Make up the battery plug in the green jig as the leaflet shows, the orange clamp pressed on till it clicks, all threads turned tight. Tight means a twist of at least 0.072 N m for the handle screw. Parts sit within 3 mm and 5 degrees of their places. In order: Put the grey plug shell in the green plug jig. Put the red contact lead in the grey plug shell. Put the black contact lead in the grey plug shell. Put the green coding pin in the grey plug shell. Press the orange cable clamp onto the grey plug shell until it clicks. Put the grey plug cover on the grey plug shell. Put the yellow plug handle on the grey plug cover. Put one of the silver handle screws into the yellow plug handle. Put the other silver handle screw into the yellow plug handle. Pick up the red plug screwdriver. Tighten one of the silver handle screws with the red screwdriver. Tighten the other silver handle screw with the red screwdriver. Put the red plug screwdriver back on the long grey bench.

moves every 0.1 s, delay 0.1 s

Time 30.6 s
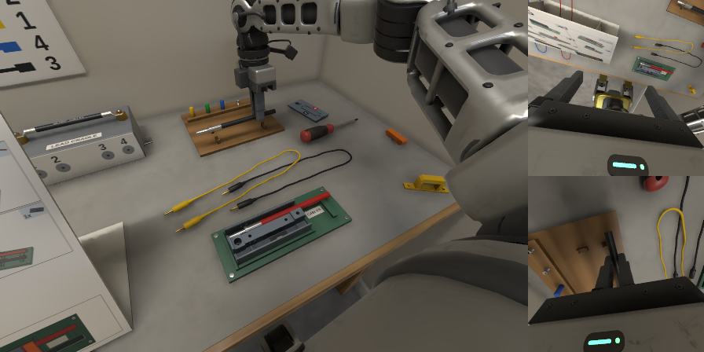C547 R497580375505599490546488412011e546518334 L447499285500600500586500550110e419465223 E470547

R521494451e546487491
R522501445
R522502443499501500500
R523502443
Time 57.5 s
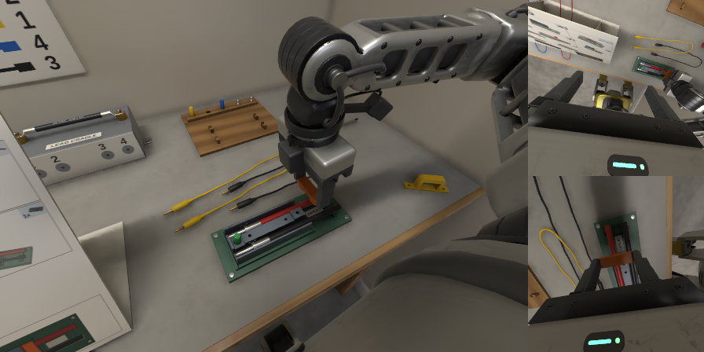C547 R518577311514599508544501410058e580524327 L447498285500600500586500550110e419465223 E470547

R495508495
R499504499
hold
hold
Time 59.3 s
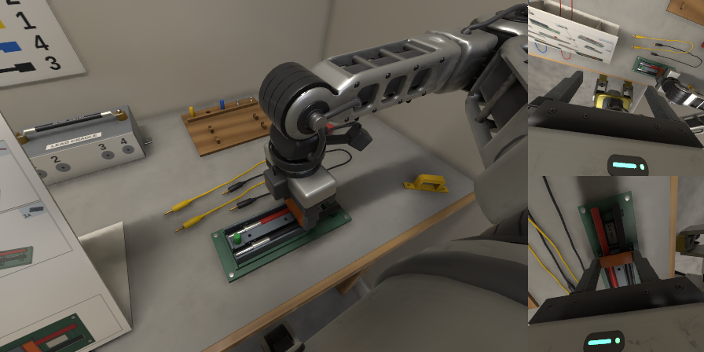C547 R515584307513599507545500411058e575527329 L447498285500600500586500550110e419465223 E470547

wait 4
R500502500
R500504500
R500506500
R500508500
R500510500
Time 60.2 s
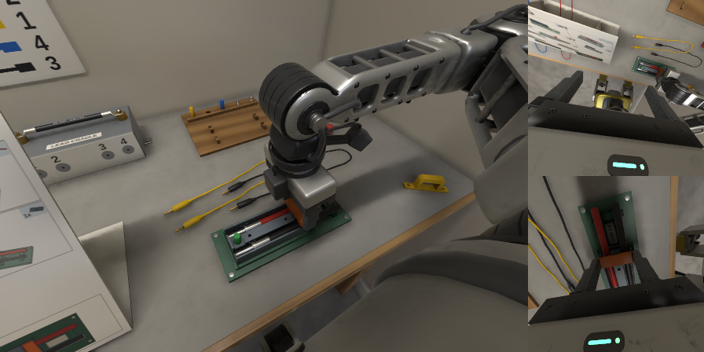C547 R515584307513599507545501411058e575528330 L447498285500600500586500550110e419465223 E470547

R500511500
R500500501500500500500
hold
R500501500
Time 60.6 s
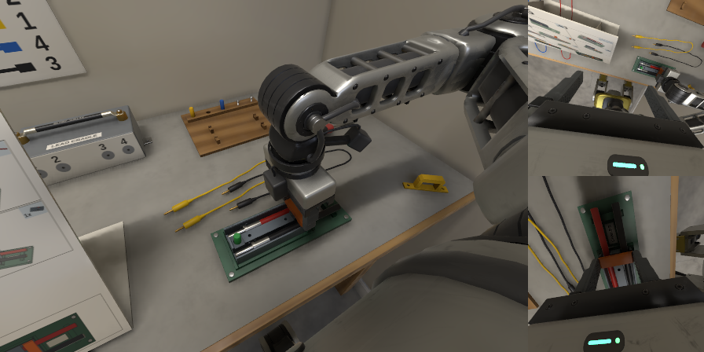C547 R515585307513599507545500411058e575528330 L447498285500600500586500550110e419465223 E470547

hold
hold
hold
R500500499499500500515
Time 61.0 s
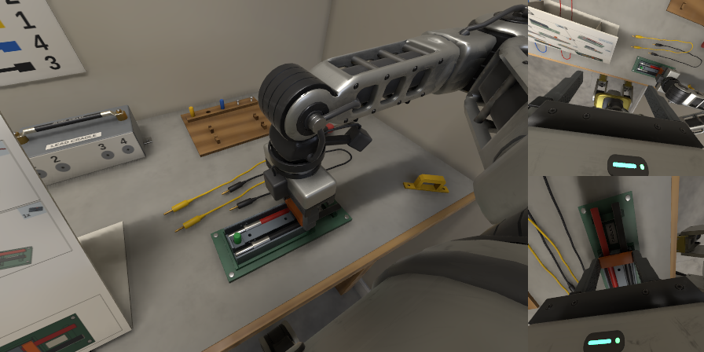C547 R515585307513599507545501411058e575528329 L447498285500600500586500550110e419465223 E470547

hold
hold
hold
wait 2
R500488500
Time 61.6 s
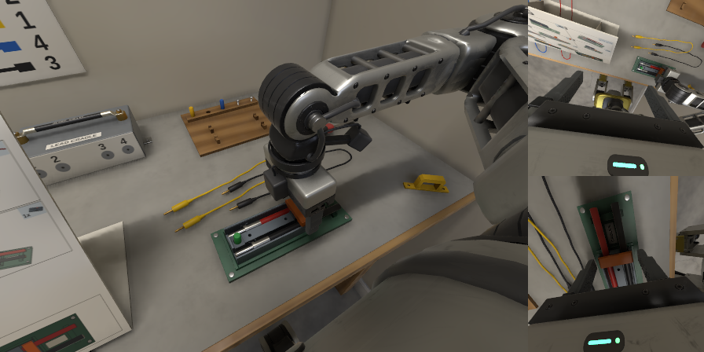C547 R515585307513599506545500411073e575528329 L447498285500600500586500550110e419465223 E470547

R500475503500501501500
R503472518500507502500
R507477535499515503503
R510488549498520504500
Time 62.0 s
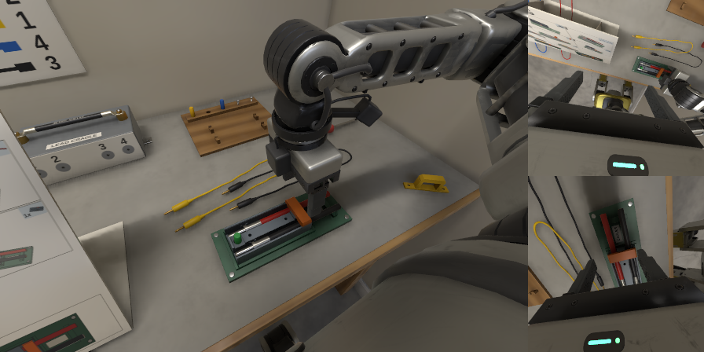C547 R516575312512599505538500408074e578525328 L447498285500600500586500550110e419465223 E470547

R512498558498523505500
R512504562499525505500
R512505563500525505503
R512504563501525505500e504499497
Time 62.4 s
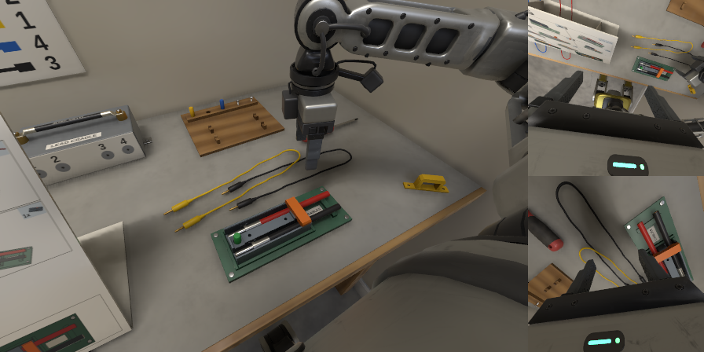C547 R520574337505600499504499400079e588527322 L447498285500600500586500550110e419465223 E470547

R512504563502525505500e499500501
R511504563502525505500e494501504
R511506564502525505504
R511505565503525505500
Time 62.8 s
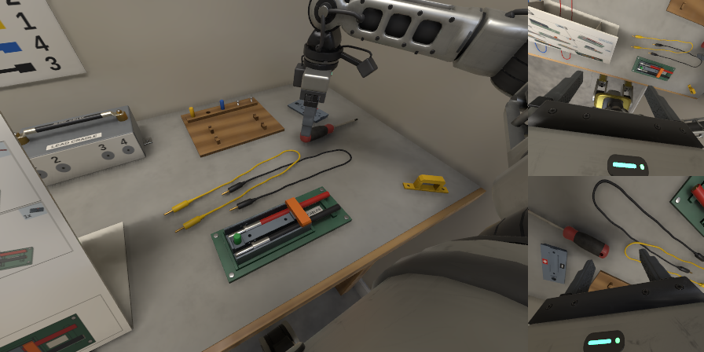C547 R526576364497600500467499406083e587527323 L447498285500600500586500550110e419465223 E470547

R511504564504525504500
R511504563504525504500
R511505560505523504500
R509510549504519503500
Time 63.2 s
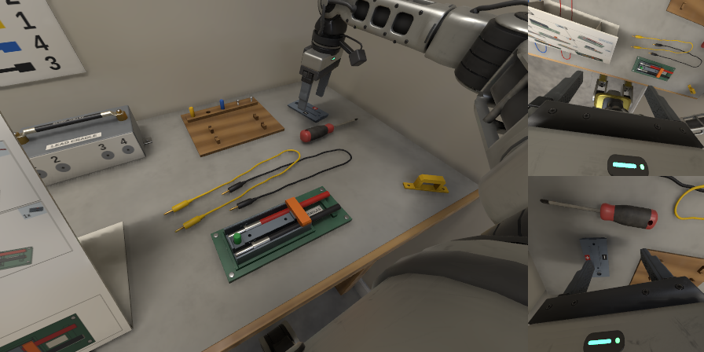C547 R531577392491599506434499424083e578528328 L447498285500600500586500550110e419465223 E470547

R505513535503513501503
R502512519502507500500
R499508507
R499504501
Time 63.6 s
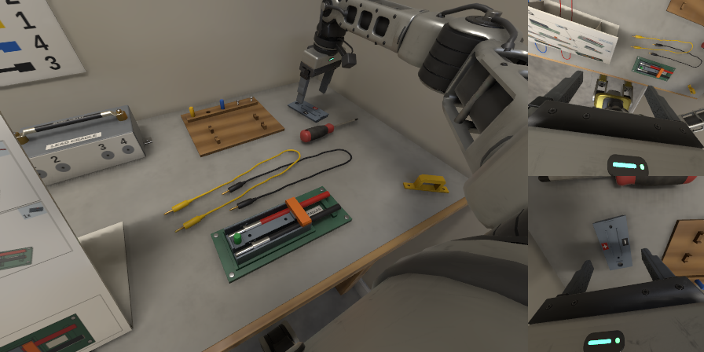C547 R534582404490599511423499437086e568529332 L447498285500600500586500550110e419465223 E470547

R499502500
hold
hold
hold
R498510500500500500490
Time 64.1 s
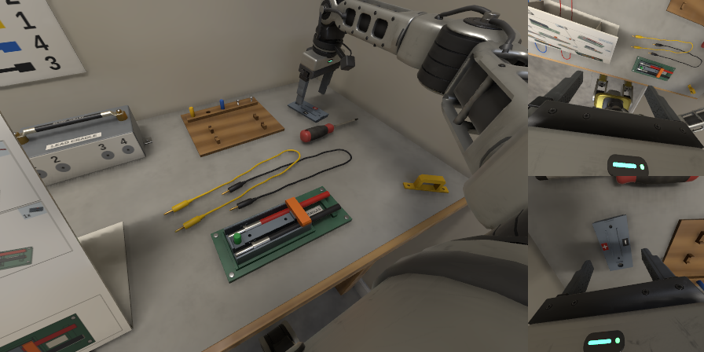C547 R534582404491599511423500436086e568530332 L447498285500600500586500550110e419465223 E470547

R497519501500500500489
R498522501
R499519501
R500513500
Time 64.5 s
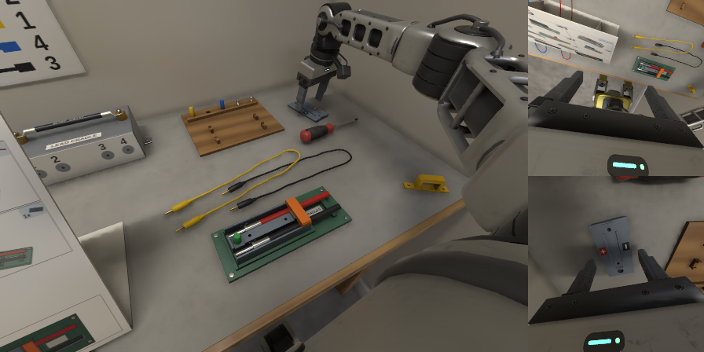C547 R533589405491599511423500436075e567532332 L447498285500600500586500550110e419465223 E470547

R500507500
hold
hold
R500499500500500500460
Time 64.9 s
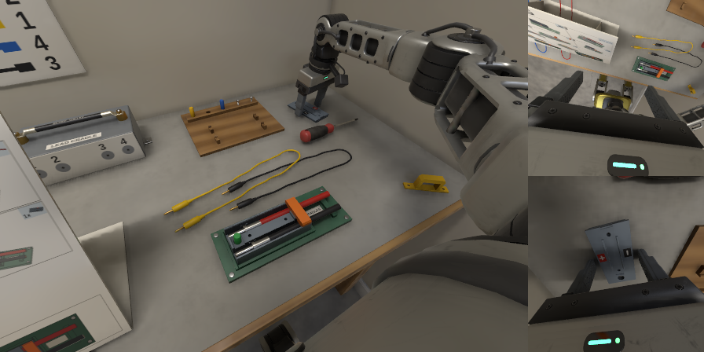C547 R533593405491599511423500436075e566534332 L447498285500600500586500550110e419465223 E470547

R500499500500500500460
R500500500500500500460
hold
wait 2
R500500500500500500460
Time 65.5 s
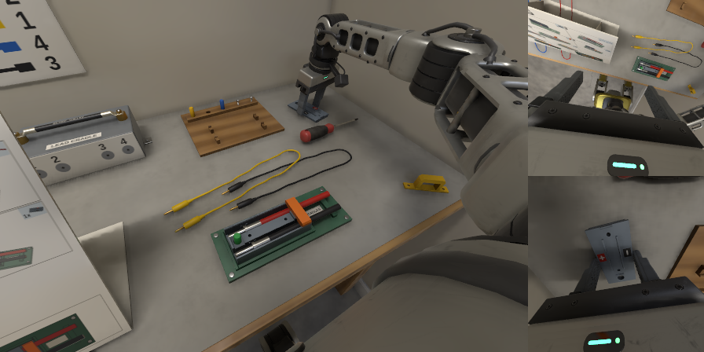C547 R533593405491599511423500436058e567534332 L447498285500600500586500550110e419465223 E470547

R500500500500500500490
R500500500500500500490
R500500500500500500490
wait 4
R500487500
R499474497
R495465486500495500500
R491465472500490500500
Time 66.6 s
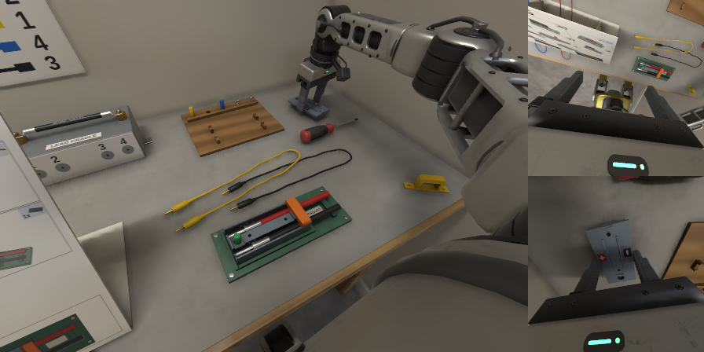C547 R533587404491599511423500436058e567532332 L447498285500600500586500550110e419465223 E470547

R486476457500484500500
R482490445500480500500
R480497439499478500500e530498484
R480498437499477501500e523498487
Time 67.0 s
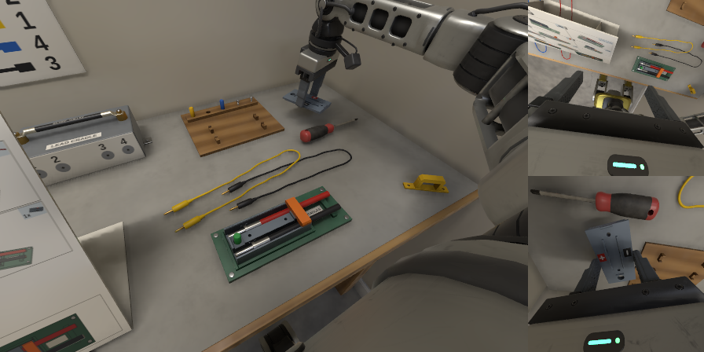C547 R527577387489599510439501421058e580529327 L447498285500600500586500550110e419465223 E470547

R479499438499477501500e518500489
R479499438499477500500e512500492
R480498438499477500500
R480499437499477500500
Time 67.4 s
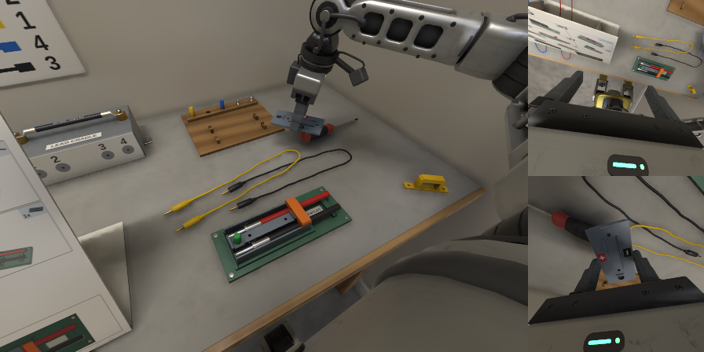C547 R518576361486599506469501405058e589528322 L447498285500600500586500550110e419465223 E470547

R480499438499478500500
R480498438499478500500
R479498437499477500500
R480499438499477500500
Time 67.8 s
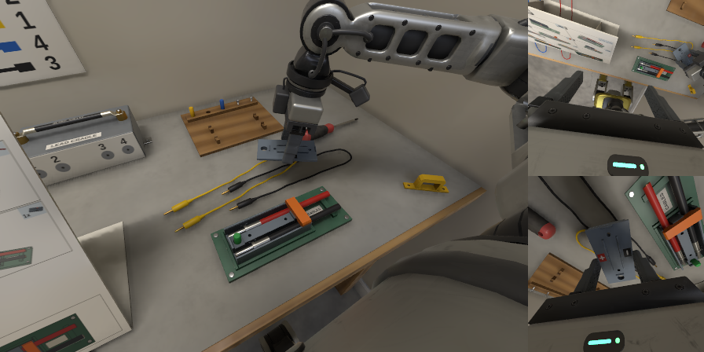C547 R510575334485599501501501400058e589528322 L447498285500600500586500550110e419465223 E470547

R480499439499477500500e476494514
R481499442499478500500e470493516
R485504453499483500500e472496514
R489510466499488500500
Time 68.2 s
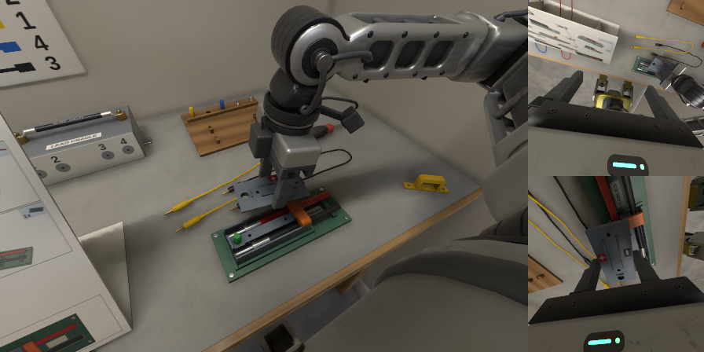C547 R501575308486599496535501406058e579526327 L447498285500600500586500550110e419465223 E470547

R494510482499494500500
R498507494499498500500
hold
R500501500
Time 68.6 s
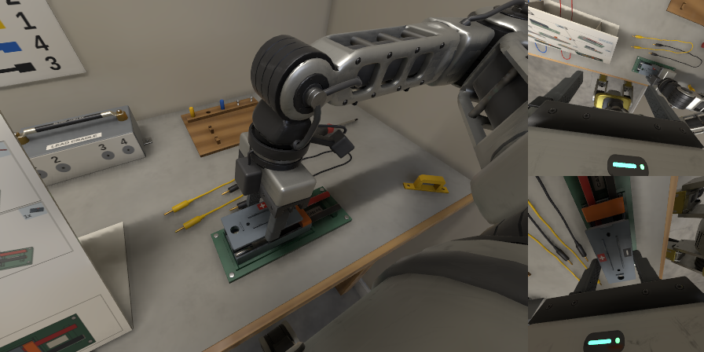C547 R499578299487599493545500411058e572527330 L447498285500600500586500550110e419465223 E470547

hold
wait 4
R500501501
R501503501
R502505500
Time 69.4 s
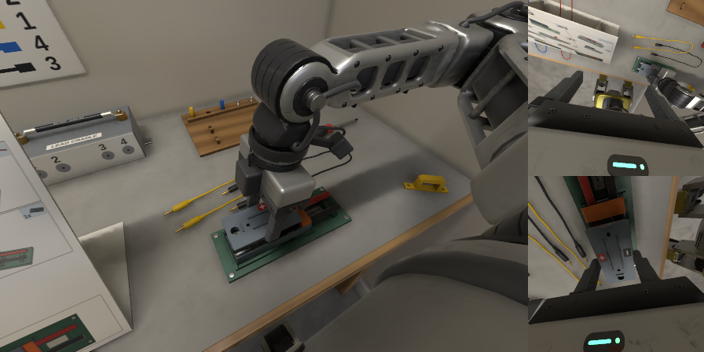C547 R499579299487599493545500411058e573527330 L447498285500600500586500550110e419465223 E470547

R501506500
R500505500
R500505500
R500505500
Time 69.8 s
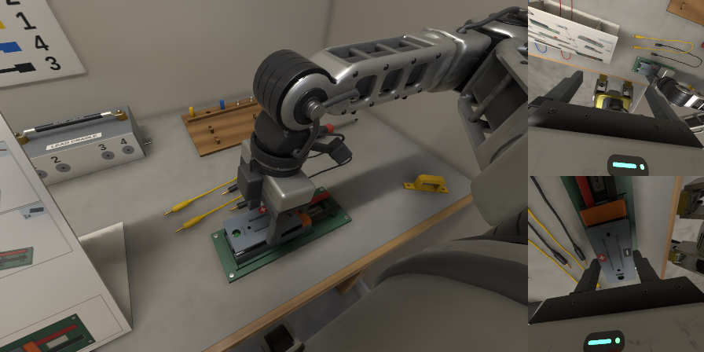C547 R499582299487599493545500411058e573528330 L447498285500600500586500550110e419465223 E470547

R500505500
R500505500
R500505500
R500505500
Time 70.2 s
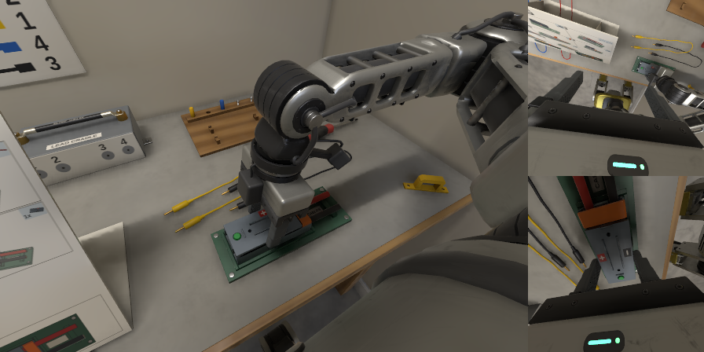C547 R499584299487599493545500411058e573530330 L447498285500600500586500550110e419465223 E470547

R500505500
R500504500
hold
hold
hold
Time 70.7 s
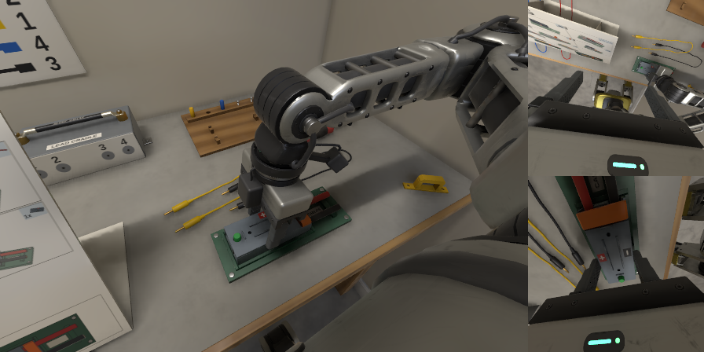C547 R499585299487599493545500411058e573530330 L447499285500600500586500550110e419465223 E470547

R500501500500500500515
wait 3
R500499500
hold
hold
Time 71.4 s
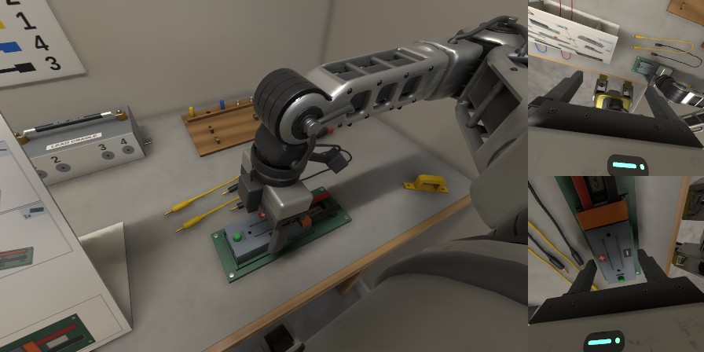C547 R499585299487599493545500411073e573531330 L447498285500600500586500550110e419465223 E470547

hold
R500488500
R502475502
R512471513500503499500
R523475526500506498500
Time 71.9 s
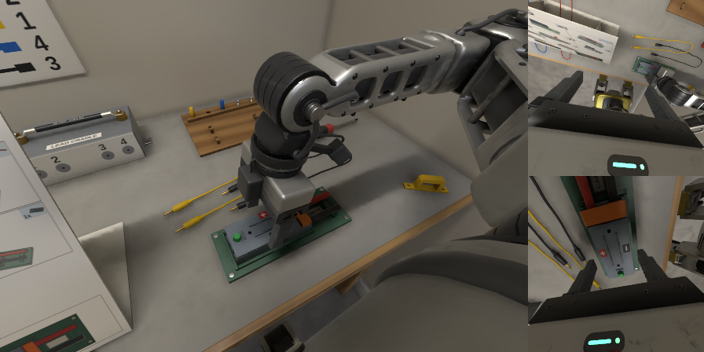C547 R499580299487599493545500411073e574528330 L447498285500600500586500550110e419465223 E470547

R533485537501508498500
R540496543501510498497
R546501542501511497500
R551502537501511497494
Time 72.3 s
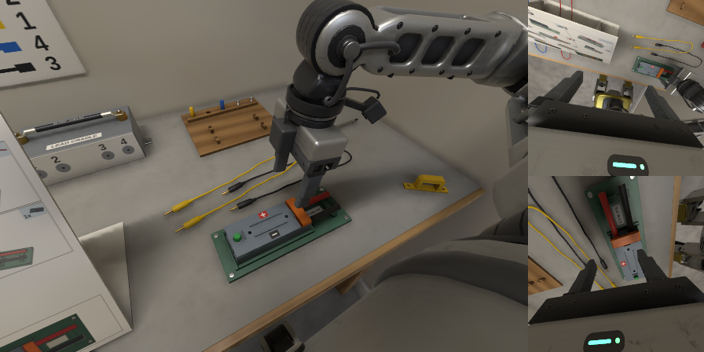C547 R512573314488599495534499406070e591527320 L447499285500600500586500550110e419465223 E470547

R556502528501511497500
R560502519501512497491
R562501510502512496500
R563501504501512496491e528508448 Le500501500
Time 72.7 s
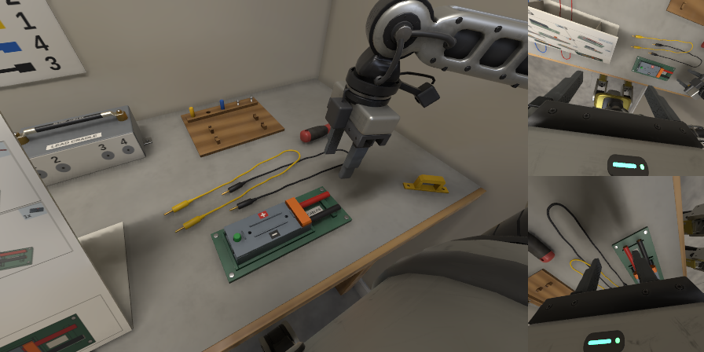C547 R536574327492600498517499402055e608530302 L447498285500600500586500550110e419465223 E470547

R563501501501512497500e522510447
R563501501500512497492e517509450
R562502500500511496500
R558502500500510496496
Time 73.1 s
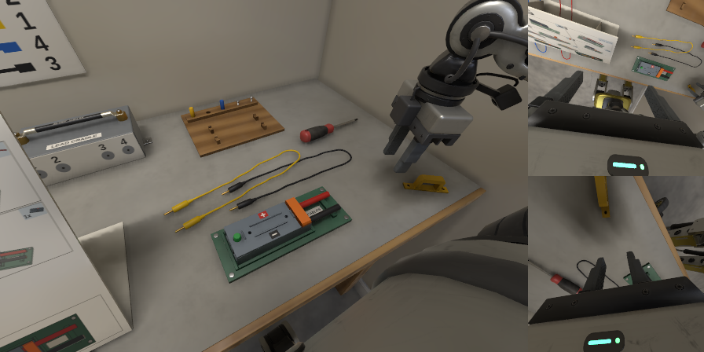C547 R564574328496600500499500400038e618533279 L447498285500600500586500550110e419465223 E470547

R547506500500509497500
R534511500500506498500
R518511501500503499500e501503489
R505508501
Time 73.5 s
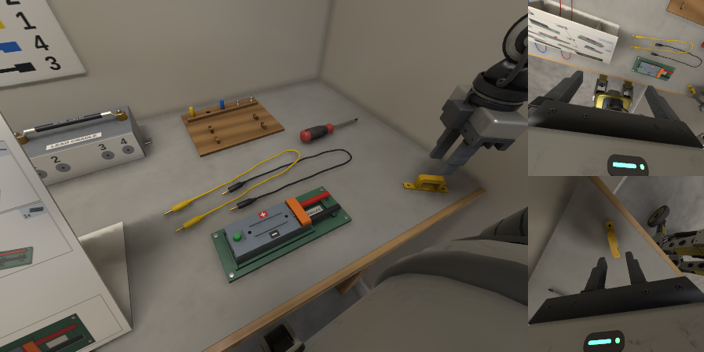C547 R585577328499600500486500401034e620533265 L447498285500600500586500550110e419465223 E470547

hold
R499501500
hold
hold
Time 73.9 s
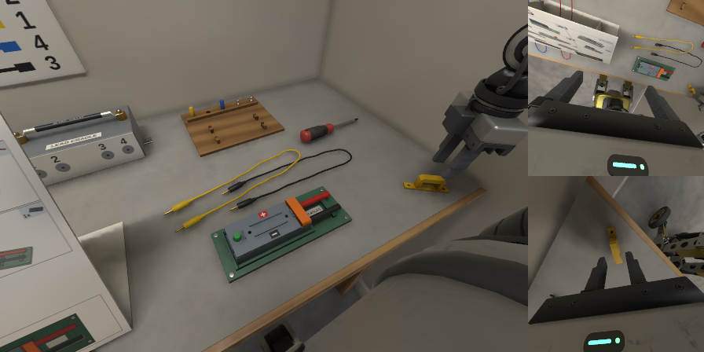C547 R586579328500600500486500401034e621534265 L447498285500600500586500550110e419465223 E470547

hold
R500509500500500500496
R499519500
R500522500
R500519500
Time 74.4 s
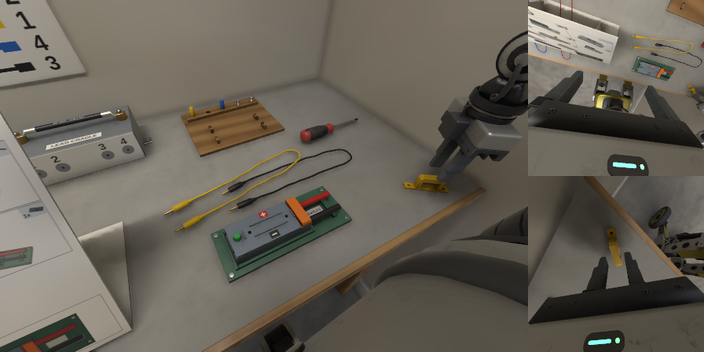C547 R586583328500600500486500401030e621534264 L447498285500600500586500550110e419465223 E470547

R500513500
R500506500
R500502500
hold
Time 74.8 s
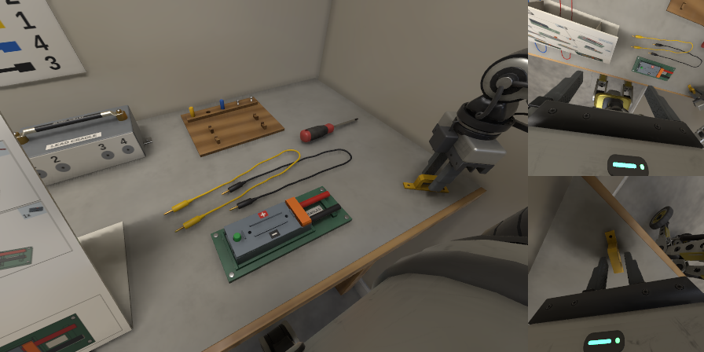C547 R586589328500600500486500401030e621533264 L447498285500600500586500550110e419465223 E470547

hold
R500500500500500500470
hold
hold
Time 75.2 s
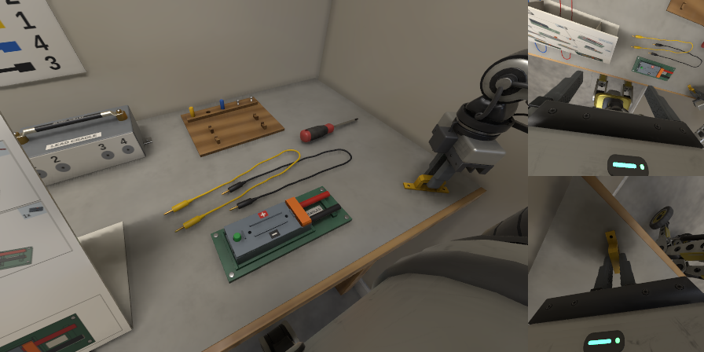C547 R586589328500600500486500401013e621533264 L447498285500600500586500550110e419465223 E470547

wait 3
R500487500e500503500
R498474500500499500500e499504504
R487466500500497500500
R473465500500495500500
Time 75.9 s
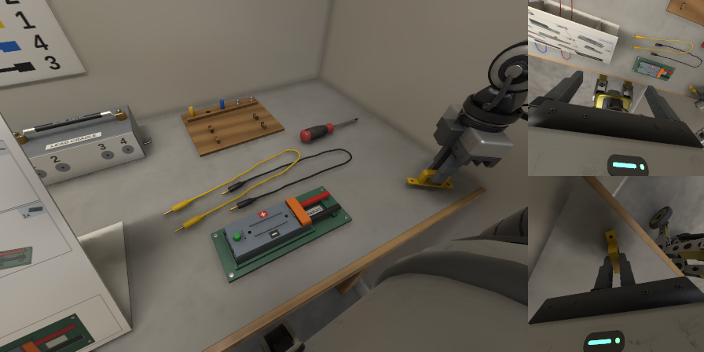C547 R586583328500600500486500401013e621534264 L447498285500600500586500550110e419465223 E470547

R455476500500492500500
R443490500500489500500
R438498500500488500500
R437500499500488500500
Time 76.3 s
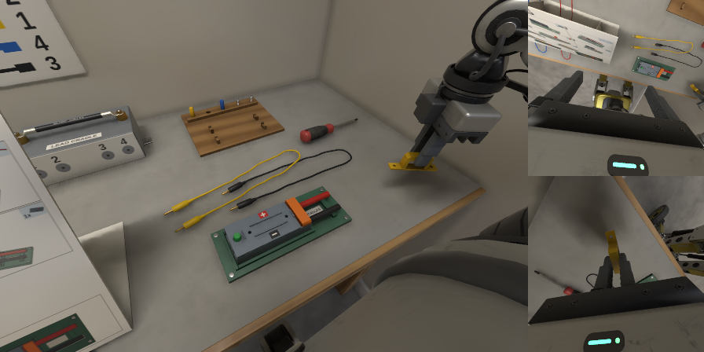C547 R568573328500600500498500400013e619532278 L447498285500600500586500550110e419465223 E470547

R437499499500488501500
R437499498499488501500
R438499492499488501500
R440499484500488500500e457493549
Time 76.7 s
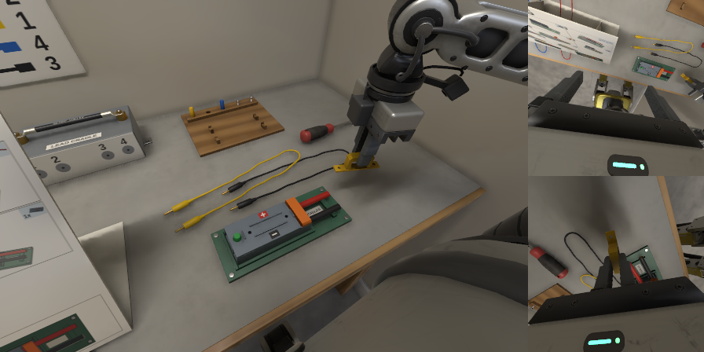C547 R541573327500600500516500401013e608529303 L447498285500600500586500550110e419465223 E470547

R444498473501488500500e456491543
R449498465500489501500e451492537
R455499459499489501500e451493532
R461500457499490501500e448491526
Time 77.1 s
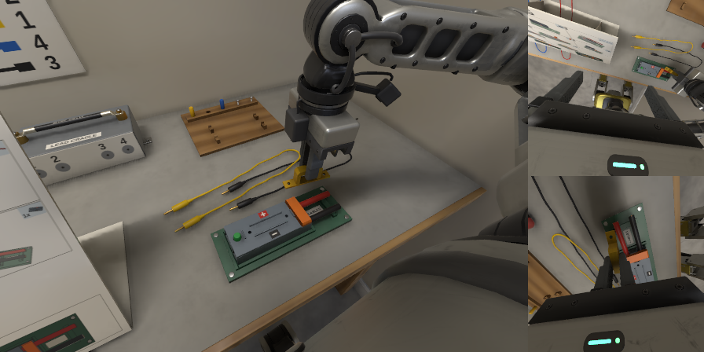C547 R516572317501600500533500406013e587526323 L447498285500600500586500550110e419465223 E470547

R469505464500492501500
R479510475500494500500
R489510487
R497507496
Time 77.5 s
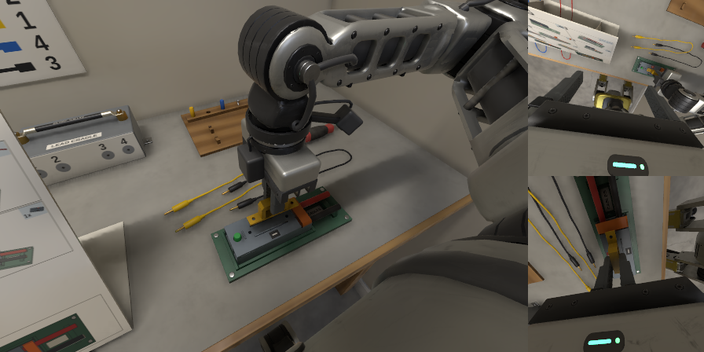C547 R502574301500600500544500410013e568524332 L447498285500600500586500550110e419465223 E470547

R500504500
R500502500
hold
hold
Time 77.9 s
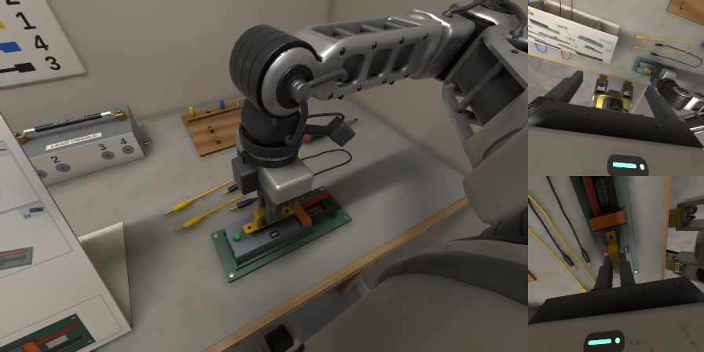C547 R501576300500600500545500411013e566525332 L447498285500600500586500550110e419465223 E470547

hold
R500501500
R500503500
R500505500
R500505500
R500505500
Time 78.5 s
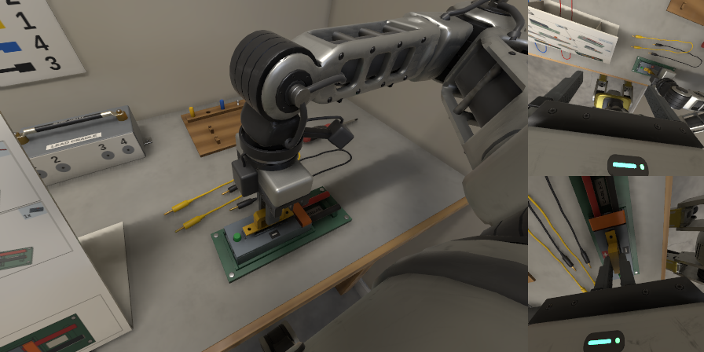C547 R501578300500600500545500411013e566526332 L447498285500600500586500550110e419465223 E470547

R500505500
R500504501
hold
hold
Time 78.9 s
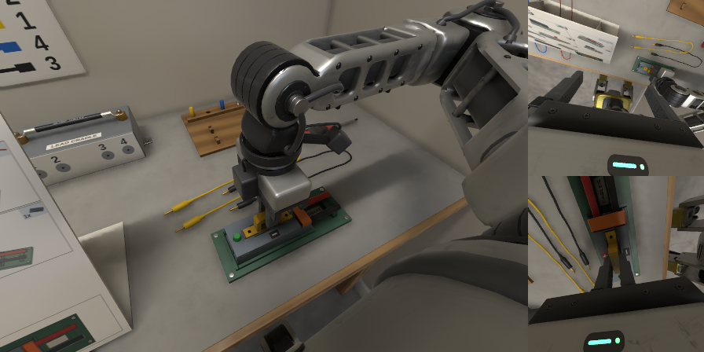C547 R501579300500600500545500411013e566527333 L447498285500600500586500550110e419465223 E470547

R500502500
hold
R500501500500500500512
hold
R500500500
hold
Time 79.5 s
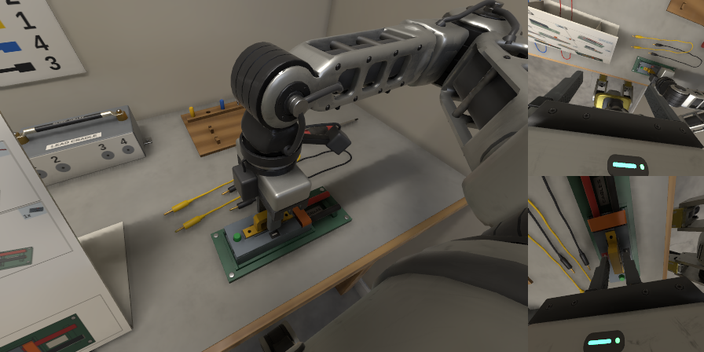C547 R501580300500600500545500411025e566527332 L447498285500600500586500550110e419465223 E470547

hold
hold
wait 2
R500487500
R500475500
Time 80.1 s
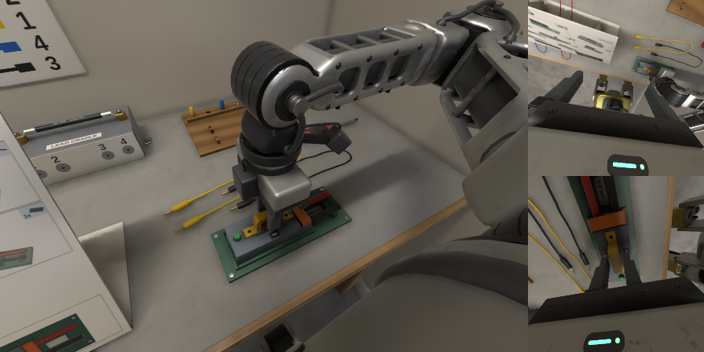C547 R501579300500600500545500411025e566527332 L447498285500600500586500550110e419465223 E470547

R500473500
R500477500
R500487500
R500496500
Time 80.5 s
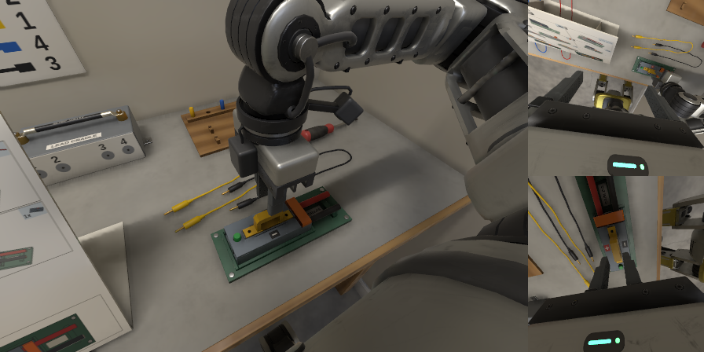C547 R501568300500600500545500411025e566522332 L447498285500600500586500550110e419465223 E470547

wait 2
B498500500
B493500499
B490500498
B493500498
